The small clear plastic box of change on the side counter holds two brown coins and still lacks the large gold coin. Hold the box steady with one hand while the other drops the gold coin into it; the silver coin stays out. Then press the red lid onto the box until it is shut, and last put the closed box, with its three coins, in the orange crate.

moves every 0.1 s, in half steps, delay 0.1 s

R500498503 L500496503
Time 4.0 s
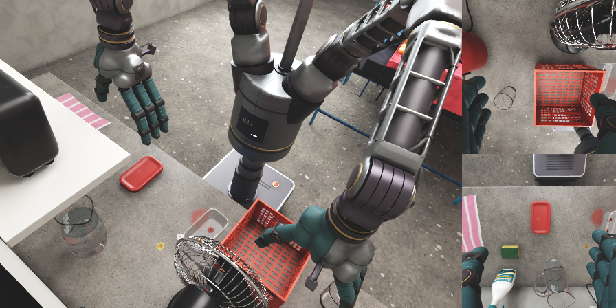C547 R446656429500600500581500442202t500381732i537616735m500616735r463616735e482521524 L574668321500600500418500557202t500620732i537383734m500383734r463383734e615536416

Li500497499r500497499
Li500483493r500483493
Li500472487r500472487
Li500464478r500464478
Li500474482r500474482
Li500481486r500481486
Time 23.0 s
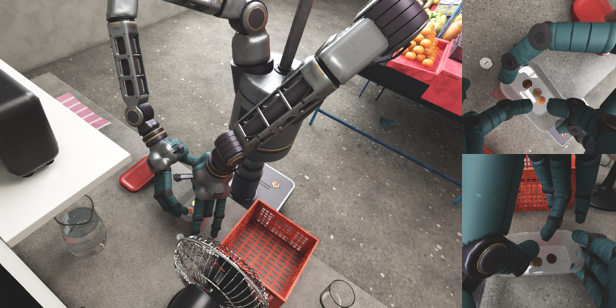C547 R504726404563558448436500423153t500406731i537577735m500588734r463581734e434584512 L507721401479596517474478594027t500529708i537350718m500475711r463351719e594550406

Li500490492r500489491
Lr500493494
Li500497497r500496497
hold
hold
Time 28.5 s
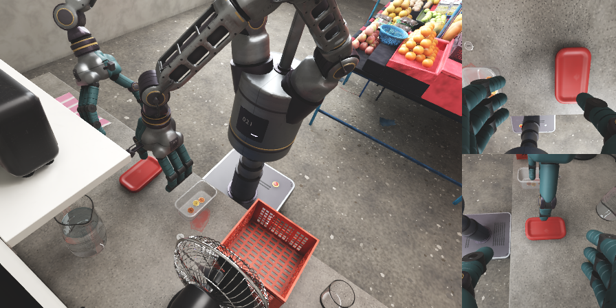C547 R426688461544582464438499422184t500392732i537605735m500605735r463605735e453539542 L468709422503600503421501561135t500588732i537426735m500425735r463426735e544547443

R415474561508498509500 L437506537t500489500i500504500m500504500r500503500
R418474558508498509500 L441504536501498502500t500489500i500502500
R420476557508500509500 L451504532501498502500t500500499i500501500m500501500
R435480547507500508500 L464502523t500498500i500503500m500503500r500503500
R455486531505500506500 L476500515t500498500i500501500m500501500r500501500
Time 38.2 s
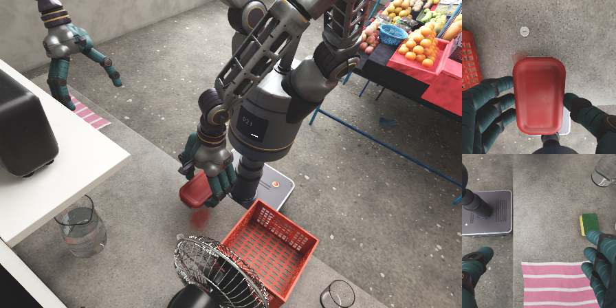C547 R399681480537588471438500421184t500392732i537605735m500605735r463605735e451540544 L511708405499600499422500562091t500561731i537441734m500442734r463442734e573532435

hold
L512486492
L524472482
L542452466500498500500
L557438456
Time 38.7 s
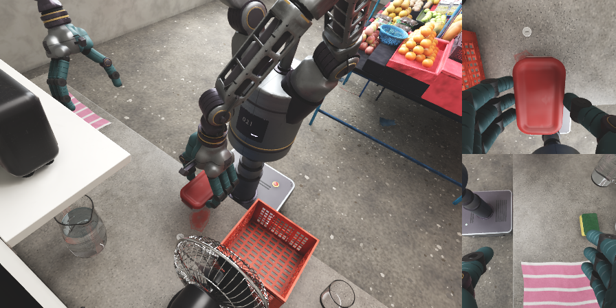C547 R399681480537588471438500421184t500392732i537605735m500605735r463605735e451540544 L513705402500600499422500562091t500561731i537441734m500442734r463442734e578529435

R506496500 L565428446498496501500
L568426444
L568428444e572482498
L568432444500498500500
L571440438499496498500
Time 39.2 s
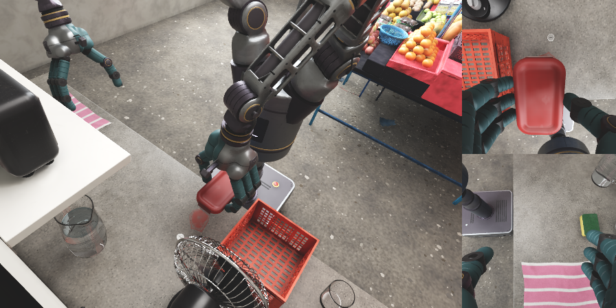C547 R399681480537588471438500421184t500392732i537605735m500605735r463605735e451541544 L529687389498600498420500561091t500561731i537441734m500442734r463442734e599522436

L577450436
L581464432
L583480430500498500500
R503496500 L583494428
L585504431
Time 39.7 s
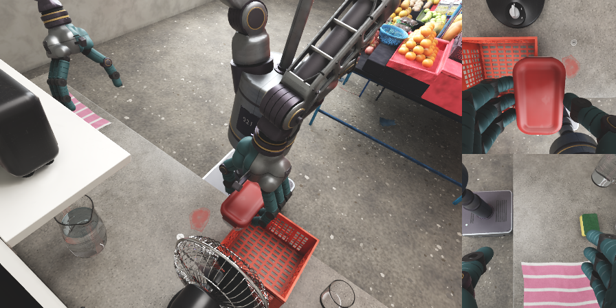C547 R399681480537588471438500421184t500392732i537605735m500605735r463605735e451541544 L547678371498600498419499559091t500561731i537441734m500442734r463442734e612521434

L584510429
L578512434
L562510449
L543504467
L521500484
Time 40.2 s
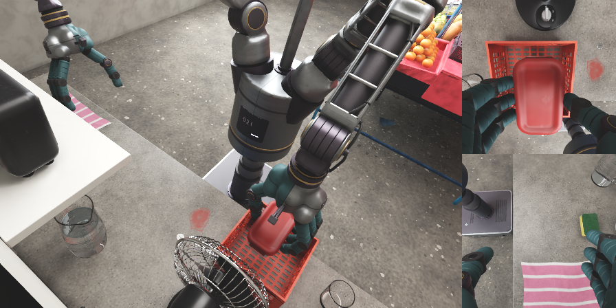C547 R399681479537588471438500421184t500392732i537605735m500605735r463605735e451541544 L565682355497600499419498559091t500561731i537441734m500442734r463442734e617524429

hold
L500496503
hold
L501496502499500498500
hold
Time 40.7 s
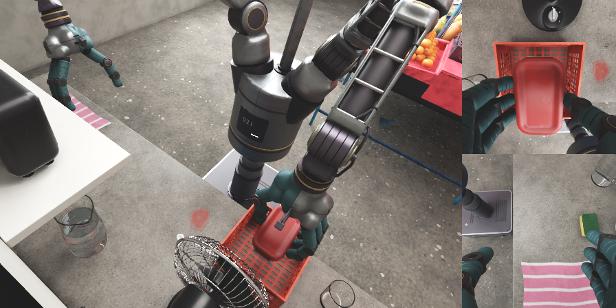C547 R399681479537588471438500421184t500392732i537605735m500605734r463605735e451541544 L567682354498600498419500559091t500561731i537441734m500442734r463442734e617524429

hold
hold
L504510502
L505528503
L505558503
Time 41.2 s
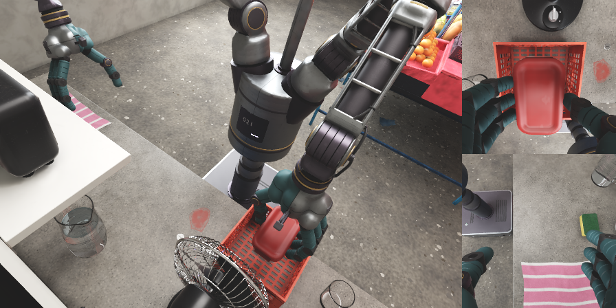C547 R399681480537588471438500421184t500392732i537605735m500605735r463605735e451541544 L567685354499600498419500559091t500561731i537441734m500442734r463442734e615525428

L505578503e479536457
L504592502e475544450
L503592500
L501590502
L503586503
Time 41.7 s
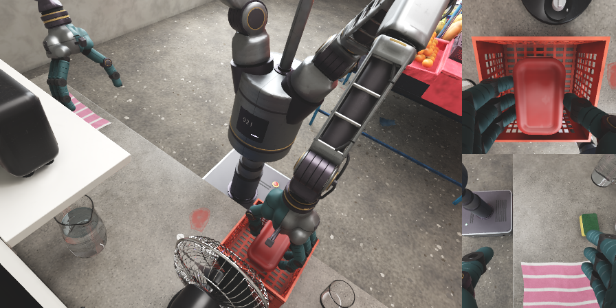C547 R399681479537588471438500421184t500392732i537605735m500605735r463605735e451541544 L567707354499600499419500559091t500561731i537441734m500442734r463442734e609535417

L503568503
L504548502
L501530502
L503524503
L501512502
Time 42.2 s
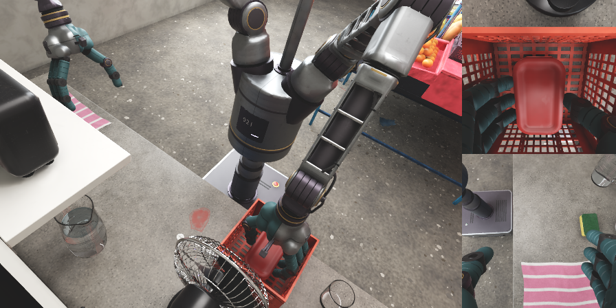C547 R399681480537588471438500421184t500392732i537605735m500605735r463605735e451540544 L567721354499600498419500559091t500561731i537441734m500442734r463442734e604542411

hold
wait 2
Lt500480497i500510499m500511499r500511499
Lt500495500i500502500m500503500r500503500
Lt500501500i500499500m500499500r500499500
Lt500501500i500498500m500499500r500499500
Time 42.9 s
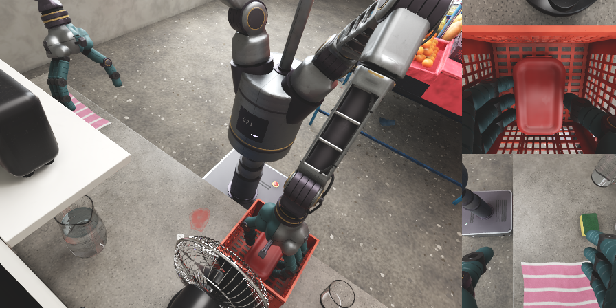C547 R399681480537588471438500421184t500392732i537605735m500605735r463605735e451541544 L567721354499600498419500559093t500563732i537441734m500441734r463442734e604542411

Lt500501500i500498500m500498500r500498500
Lt500501500i500497500m500497500r500497500
Lt500504500i500496500m500495500r500494500
L503498500t500504500r500495500
Lt500503500
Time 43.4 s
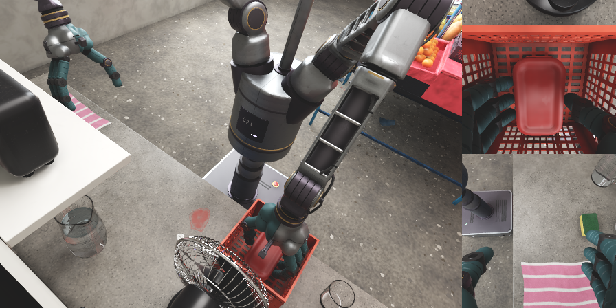C547 R399681479537588471438500421184t500392732i537605735m500605735r463605735e451541544 L567721354499600498419500559101t500566732i537437734m500437734r463437734e604543411

Lt500501500
L501494502
L501482502m500500501
L503464500r500500501
L503436500
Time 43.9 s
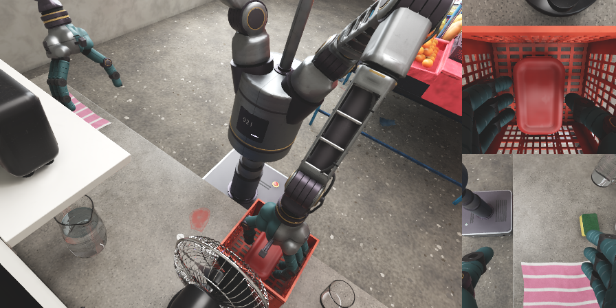C547 R399681479537588471438500421184t500392732i537605735m500605735r463605735e451541544 L567718354498600498419500559104t500567731i537436734m500435735r463435734e605541412

L503414503
L501398502e531456539
L504396502e536458541
L508396506
L516400518
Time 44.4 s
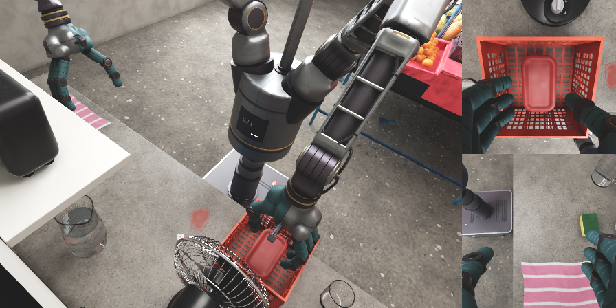C547 R399681480537588471438500421184t500392732i537605735m500605735r463605735e451541544 L567695355498600497419500559104t500567731i537436734m500435735r463435735e614528424

L525406534
L537414548
L540424555
L539434551
L529452539
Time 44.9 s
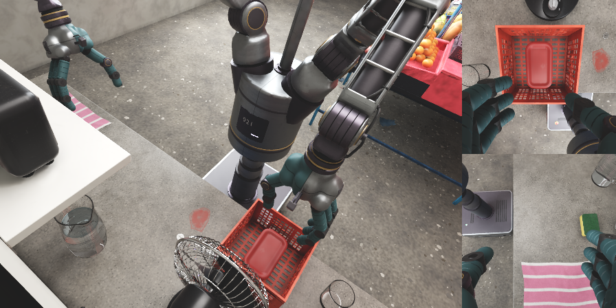C547 R399681480537588471438500421184t500392732i537605735m500605735r463605735e451541544 L575674366498600496419500559104t500567731i537436734m500435735r463435735e627517441

L518470524
hold
L504496502
hold
hold
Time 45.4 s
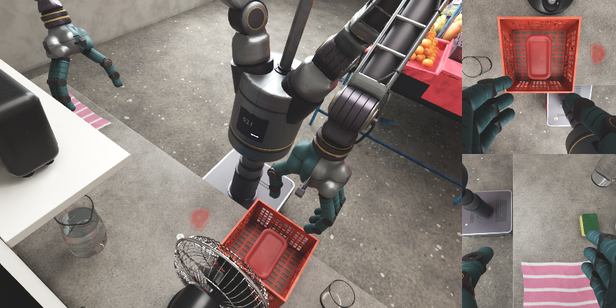C547 R399681479537588471438500421184t500392732i537605735m500605735r463605735e451541544 L577671369498600498419500559104t500567731i537436734m500435735r463435735e630515444

hold
hold
hold
L503498500
hold
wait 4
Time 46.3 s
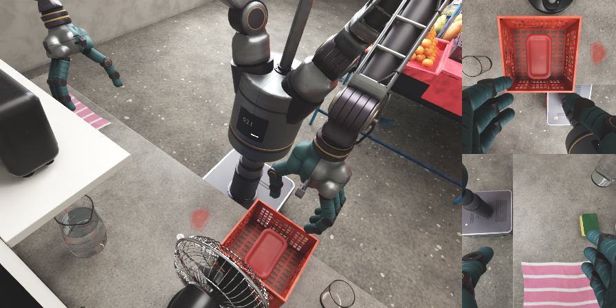C547 R399681480537588471438500421184t500392732i537605735m500605734r463605735e451541544 L577671369499600498419500559104t500567731i537436734m500435735r463435735e630515444

hold
hold
hold
hold
hold
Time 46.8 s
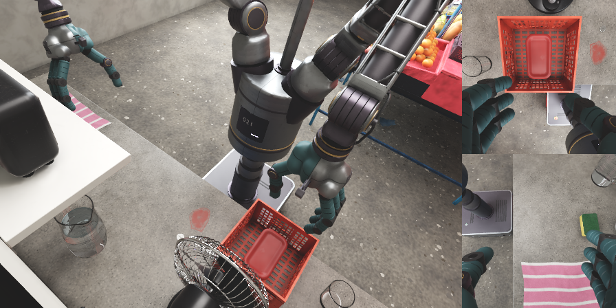C547 R399681480537588471438500421184t500392732i537605735m500605734r463605735e451541544 L577671369499600498419500559104t500567731i537436734m500435735r463435735e630515444

done
